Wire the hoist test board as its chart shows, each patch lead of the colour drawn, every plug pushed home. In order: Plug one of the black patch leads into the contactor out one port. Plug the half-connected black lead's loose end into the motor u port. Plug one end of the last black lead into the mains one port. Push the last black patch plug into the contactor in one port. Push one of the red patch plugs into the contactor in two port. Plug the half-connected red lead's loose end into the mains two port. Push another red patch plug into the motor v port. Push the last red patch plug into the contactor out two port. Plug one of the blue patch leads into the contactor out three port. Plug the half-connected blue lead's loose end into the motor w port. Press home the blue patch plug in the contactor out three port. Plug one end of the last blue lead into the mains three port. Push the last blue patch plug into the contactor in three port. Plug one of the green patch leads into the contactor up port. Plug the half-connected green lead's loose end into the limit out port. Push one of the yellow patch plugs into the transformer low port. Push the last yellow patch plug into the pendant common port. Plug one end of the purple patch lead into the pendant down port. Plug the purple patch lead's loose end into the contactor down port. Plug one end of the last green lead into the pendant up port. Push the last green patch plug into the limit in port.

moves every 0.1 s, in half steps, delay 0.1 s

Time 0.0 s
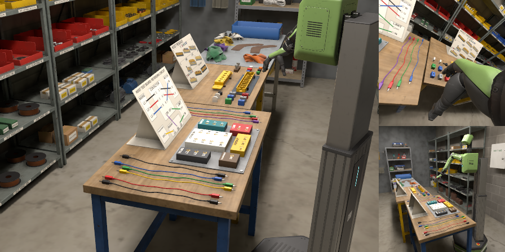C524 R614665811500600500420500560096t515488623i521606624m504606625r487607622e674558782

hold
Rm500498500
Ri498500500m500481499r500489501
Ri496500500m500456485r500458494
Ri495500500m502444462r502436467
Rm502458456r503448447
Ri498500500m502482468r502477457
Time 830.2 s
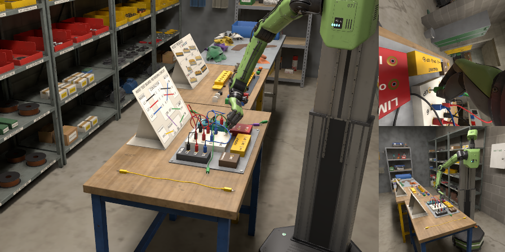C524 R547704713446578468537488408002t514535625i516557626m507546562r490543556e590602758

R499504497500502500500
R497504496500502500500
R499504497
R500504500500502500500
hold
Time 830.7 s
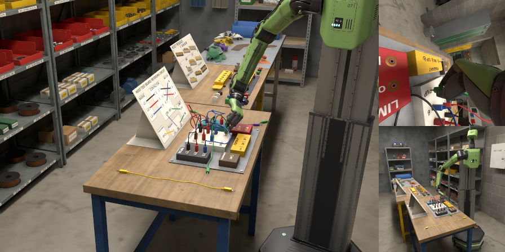C524 R547705713446578469535488407002t514535625i516557626m507546562r490543556e590603757

R500504500t503516495i503485495
Rt503518494i503483494
R500502500t504520493i504480492
R500500500501500498500t504522492i503478491
Rt505523491i503475489
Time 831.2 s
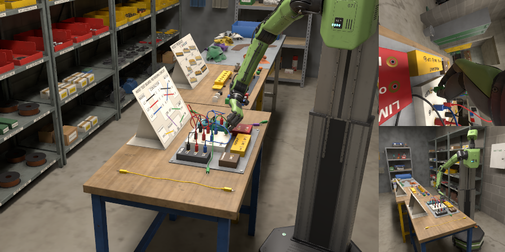C524 R547705712445578469535488407000t514536625i522557627m507546562r490543556e591603757

Rt504525490i499474488
hold
Rt504521492i502477490
Rt504515495i503483494
Rt504512496i502486495
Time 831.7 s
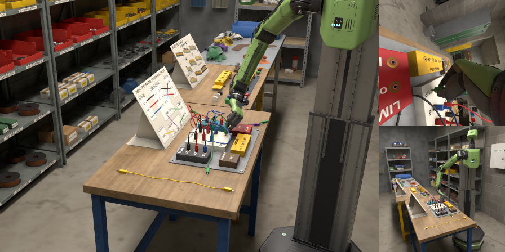C524 R547706713446578470535488407001t512536625i517557627m507546562r490543556e590603757

hold
Rt504513496
hold
Rt503515496
R496500498499502497500t503518494i503482493
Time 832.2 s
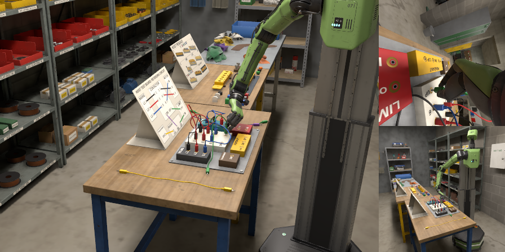C524 R547706713446578470535488407002t512535625i516557626m507546562r490543556e590603757

R494500499495504496500t503519494
R494500499495504496500t504519494
Ri503481493
R498502499t504522492i504478491
R499504497500502500500t505526490i505475489
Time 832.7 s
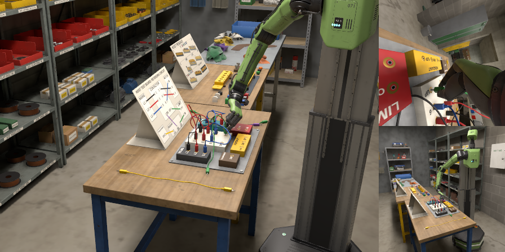C524 R546706713447579469532485406001t512535625i516557626m507546562r490543556e590604757

Rt505528488i505471486
R500506500500502500500t506531486i506468484
R499508502500502500500t508534485i507466482
R499508502500504500500t508533485i506465481
R498508504
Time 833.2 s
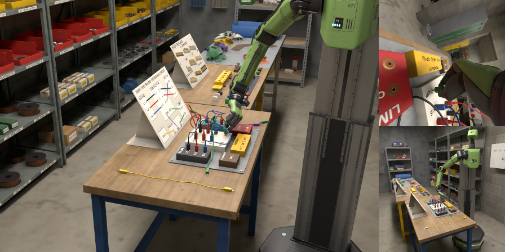C524 R547706712446579470530485406000t509537624i516557626m507546562r490543556e591605756

R496510503503504499500
hold
hold
hold
R496500505500498500500
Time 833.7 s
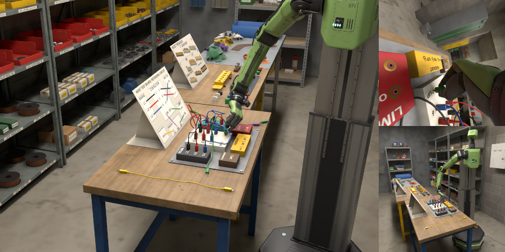C524 R547707712446579471529485406000t509537624i516557626m507546562r490543556e591606756

R495496506t510531486i506467483
hold
R496500503502498501500t509530487i506468484
R497500501502500501500
R496502500
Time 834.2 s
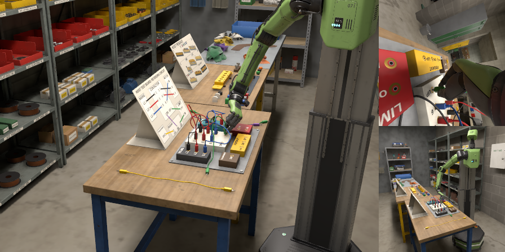C524 R546707713447579470531485406000t512536624i516557626m507546562r490543556e591605756

R497504501t507529487i506469485
R498504504
R500504504
R500506504t507529488i506469485
R498506504501502498500
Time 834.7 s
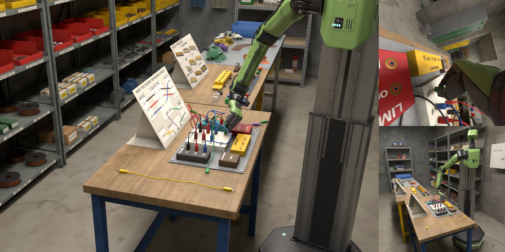C524 R547707713446579470530485406000t511536624i516557627m507546562r490543556e591606756

R496506503
R495506502503502499500
R496506503
hold
hold
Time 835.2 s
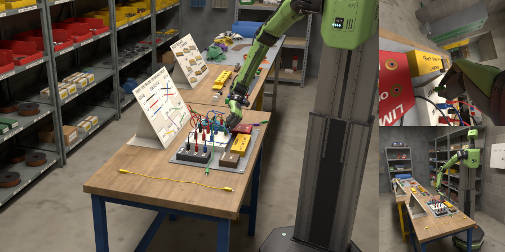C524 R547707713446579471529485405000t510537624i516557627m507546562r490543556e591606756

R500500504500498500500
R502498505500496500500
R502498505
R501498503
R500500500
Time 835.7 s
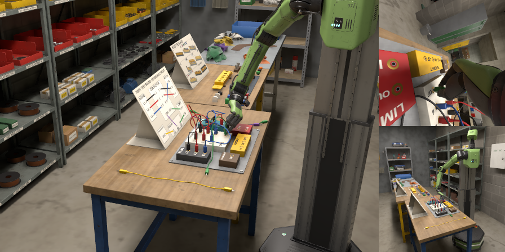C524 R547707713447579470531485406000t512536625i516557627m507546562r490543556e591605756

hold
R500502500
R501504503t505522492i504476490
R502504505500502500500t504514495i502484494r500500499
R502504505t505516495i503482493
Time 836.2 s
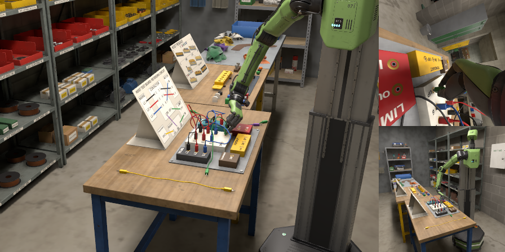C524 R547707713447579470530485406000t511536624i516558627m507546562r490543556e591606756

R500504504503502499500t506518494i504479492
R499506502t506521493i505476490
Rt506523491i503473488r500500501
Rt507525490i503471487
Rt508528488i506469485
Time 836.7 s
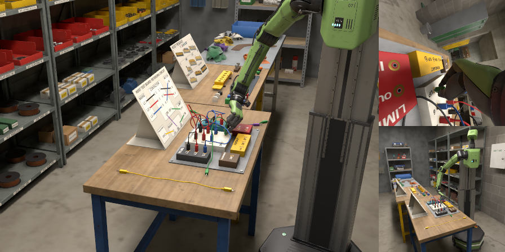C524 R547707713446579471529485406000t510537624i516558627m507546562r490543556e592606756

hold
Rt508530486i507467483
R501504503t509532485i507465482
R503504504i507464481
R503506504t509532485
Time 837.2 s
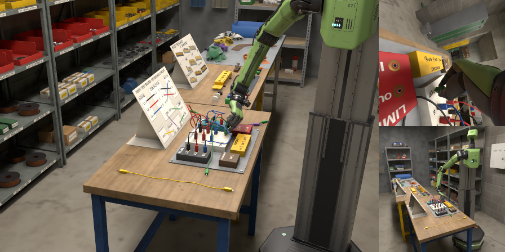C524 R548708713446579471529485406000t509537624i516558627m507546562r490543556e592606756

R502508505501502498500
R502508505
R501508507503504499500
R499508506
R498508504503504499500
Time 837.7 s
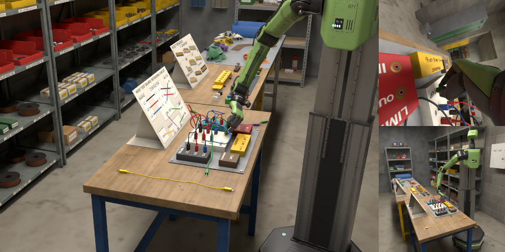C524 R548708713447579471529485405000t506538623i516557627m507546562r490543556e592607756

R499508506
hold
hold
hold
R497500505502500501500
R496494505500498500500t513531486i507465482
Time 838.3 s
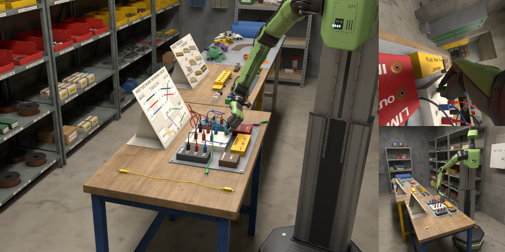C524 R548708713446579471529484405000t505539623i516557626m507546562r490543556e592607756

R496494505t512522492i505474488m500499503r500499502
Rt509504498i501494496r500499505
R499498502t508491501i499508499m500498510r501497507
Rt508490501i499509499m500499505r500498507
Rt507490501i499509500r500499505
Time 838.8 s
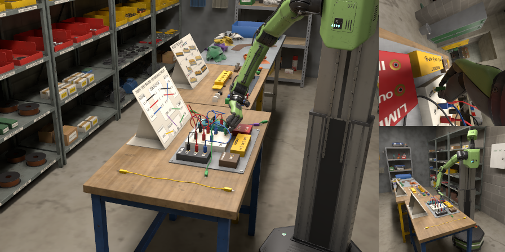C524 R547708714447579470529484406007t514531624i516563625m507543570r490540563e592606756

Rt502495500i499505500m500500502r500500503
Rt500499500i500501500
Ri500499500
Rt499501500m499500502
Rm499500502
R502500501502498501500
hold
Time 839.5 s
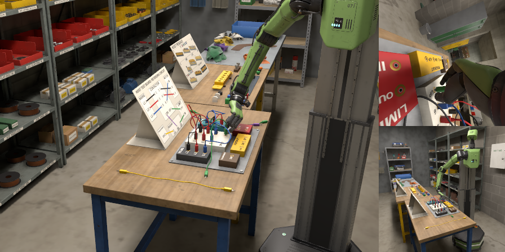C524 R547708714447579471529484406013t515527624i515567626m506543573r490540566e592606756

R500498500502498501500
R500498500502498501500
R502498501504498502500
R502498501504498502500
R502498501504498502500
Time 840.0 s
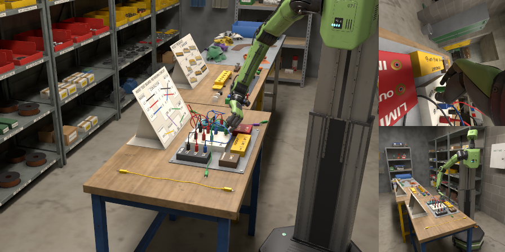C524 R548707714446579472531487406013t515527624i515567626m506543574r490540566e592605757

R502498501504498502500
R502498501504498502500
R502498501504498502500
R504498502504496502500
R504498502504496502500
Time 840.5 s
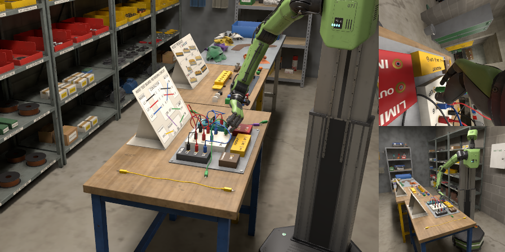C524 R548707714446579473533491406013t515527624i515567626m506543574r490540566e591603758

R502498501504496502500
R502498501504496502500
R502498501504496502500
R502498501504496502500
R502498501504498502500
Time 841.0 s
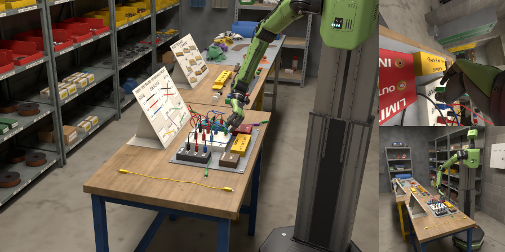C524 R549706715445579474536494407013t515527624i515567626m506543574r490540566e591602759

R502498501504498502500
R503498499504498502500
R503498499504496502500
R502498501
R502498501502498501500
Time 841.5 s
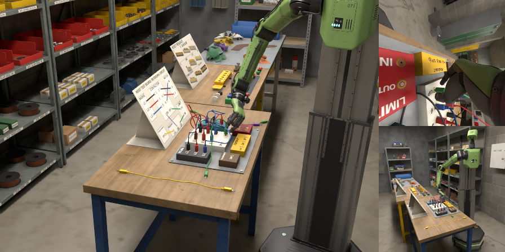C524 R549706715444579475539498408013t515527624i515567626m506543574r490540566e590600759

R502498501502498501500
hold
R502500501502498501500
hold
hold
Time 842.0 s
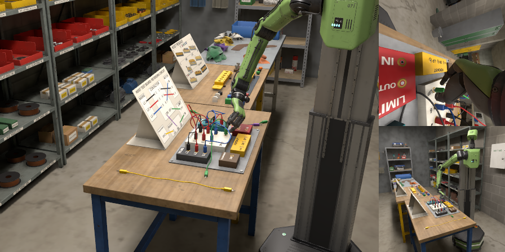C524 R549706715444579475540500408013t515527624i515567626m506543574r490540566e590600760

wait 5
R498500499
hold
hold
R499502497500500500500
hold
R497502496500502500500
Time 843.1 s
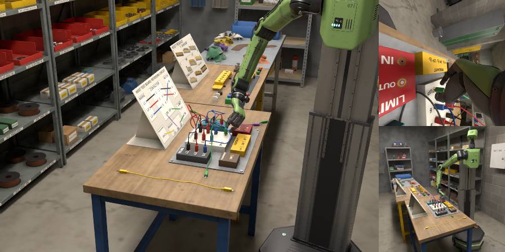C524 R549706715443579475540500408013t515527624i515567626m506543574r490540566e590600759

hold
R496500498
R498500499
R497500496
R497502496500502500500
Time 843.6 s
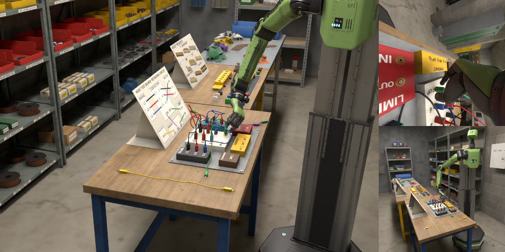C524 R548706714443579476539500408013t515527624i515567626m506543574r490540566e590600759

R497502496
R497502496
R497500496
R497500496
R496500498
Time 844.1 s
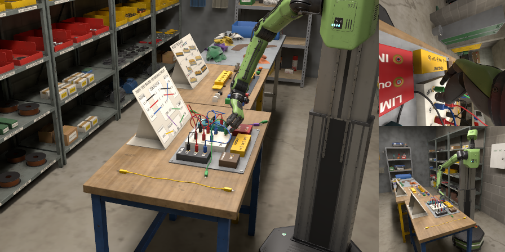C524 R547706714443579477538500408013t515527624i515567626m506543574r490540566e590601759

R496502498500502500500
R497502496
hold
R499500497
hold
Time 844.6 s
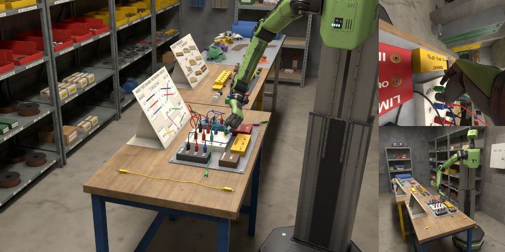C524 R547707713443579477537500407013t515527624i515567626m506543574r490540566e590601758

R498500499
R498500499
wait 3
Rt500504500i500495500
R498500499t500505500
Ri500494500
Rt499504500i500494500
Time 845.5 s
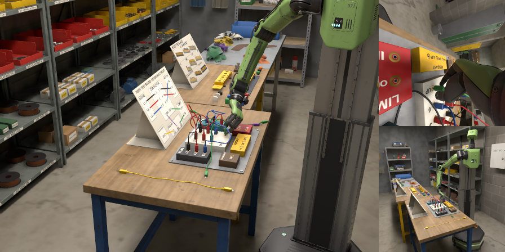C524 R546707713443579477537500407006t516531624i515562626m506543574r490540566e589602758

Rt500504500i501494500
Rt500504500i501494500
Rt500501500i500497499
Rt501508497i502490496m500500499r500500499
R500502500t502517494i503482493m501500497r500500497
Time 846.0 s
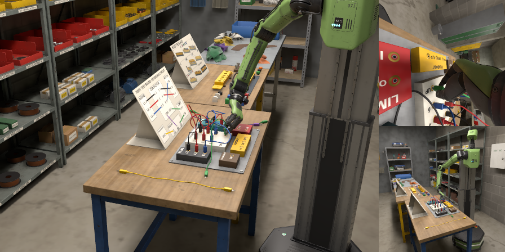C524 R546707713443579477537500407002t515534625i516558626m506543574r490540566e589602758

Rt502523491i504477490
R502500501m500500497r500500497
R504500502m500500497r500500497
R504500502i502477490m500500497
Rm500500497r500500497
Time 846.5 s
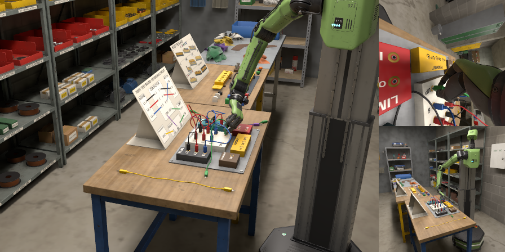C524 R546707712443579477537500407000t515535624i518557626m506543569r490540561e590602758

R503500504
Rt503521492m500500497r500501497
hold
hold
Rt504521492m500501498r500501498
R503500504499500497500t505528487i503470484
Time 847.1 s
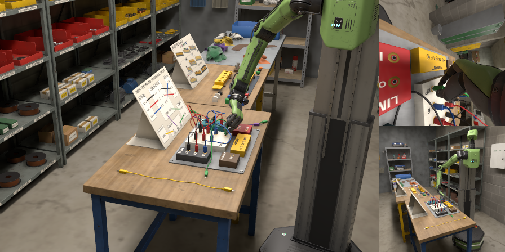C524 R546707712443579477537500407000t515535624i519557626m506543565r490541557e590601758

R500498504495502496500t505530486i503469483m500501498r500501499
R499500506494504495500t505531486i504468483r500501499
R500502504
R503504504500502500500
R503506504502502501500
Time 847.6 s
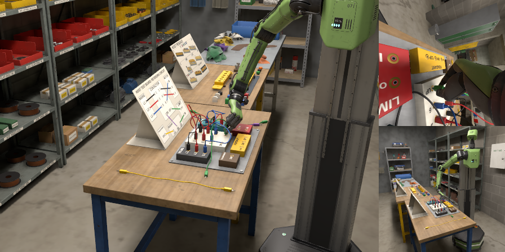C524 R546707713444579475535496406000t516536624i516558626m506545563r490543555e590602758

R501506503
R500506504501502498500
R498504504
hold
hold
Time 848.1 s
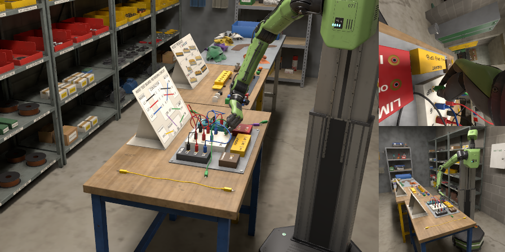C524 R547707713444579476534496406000t514536624i516558626m506545563r490543555e590603758

hold
hold
R498502504t508530486
R498500504500498500500
R497502505500500500500
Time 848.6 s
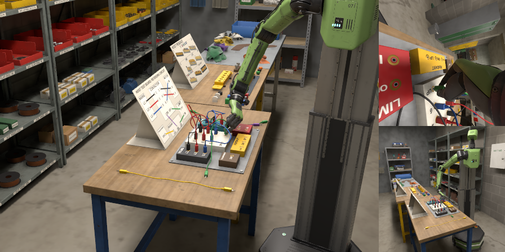C524 R546707713444579476535496406000t515536624i516558626m506545563r490543555e590603758

R497506505503502499500
R499508506503504499500
R501510507
R499510506
R497510505503504499500t505529486
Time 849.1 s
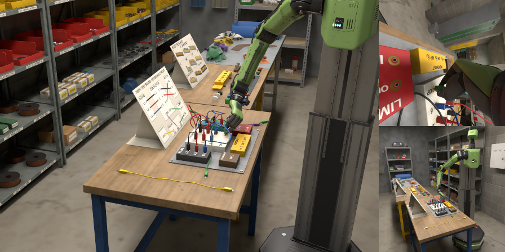C524 R547708713443579476533496406000t513537624i516558626m506545563r490543555e591604757

hold
hold
hold
hold
R501506507
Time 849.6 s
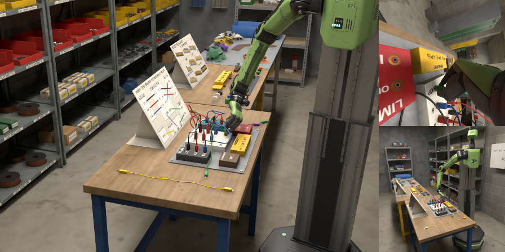C524 R546708713444579477532496405000t514537623i516558626m506545563r490543555e591604757

R499510506503504499500
R499510506
hold
R499500506501500498500
R500494504500496500500t505522491i505474488
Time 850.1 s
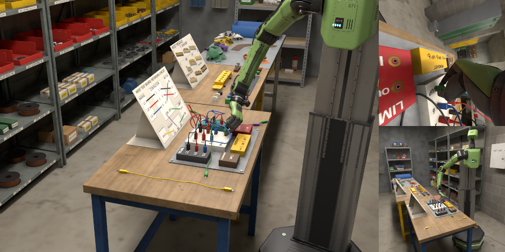C524 R546709713443580478531496405000t513537623i516558626m506545563r490543555e591604757

Rt501508498i501491497
R500498504t499499500i500501500
R501498503t498498500i500502500
Rt499497500i500502500
Rt499496499i499502499
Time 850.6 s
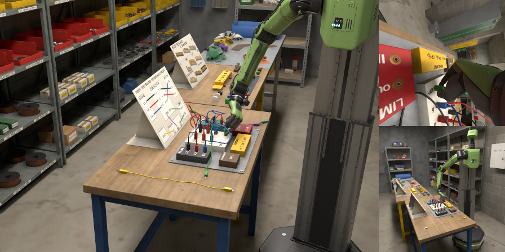C524 R546708713444579477533496406004t513535624i515562626m506545563r490543555e591604757

Rt501493500i499506499m500499505r500498505
Rm500499504r500499505
Rt502496501i500503499m500499508r500499505
Rr500499506
R502498501501500498500t501499501i500499500m500501504
